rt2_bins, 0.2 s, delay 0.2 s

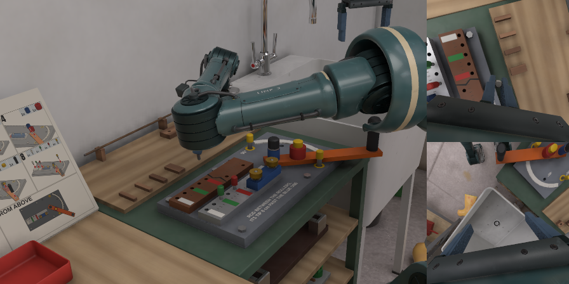R 481 2 264, 0 0 -100, 0 100 0, 110. L 369 486 70, -3 36 -93, 99 12 1, 12. Base. Camera -681 700 581, 88 -21 -42, -26 -97 -5

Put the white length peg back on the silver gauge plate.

0 128 128 128 128 128 128 0 89 134 128 133 130 156 254 128 128 128
